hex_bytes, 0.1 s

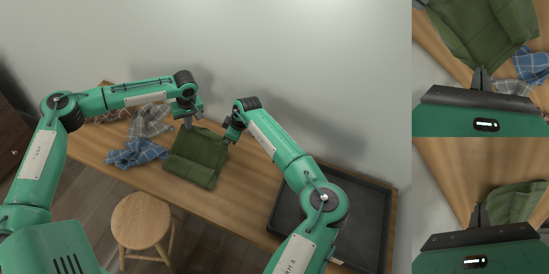R 83 846 617, -22 96 14, -38 5 -92, 3. L -65 840 683, 0 100 1, -94 0 -33, 2. Base. Camera 927, 0 80 60, 100 0 0

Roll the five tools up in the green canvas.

7E685179882B80E804F7F85483E7917FF8008DAF8C800800800
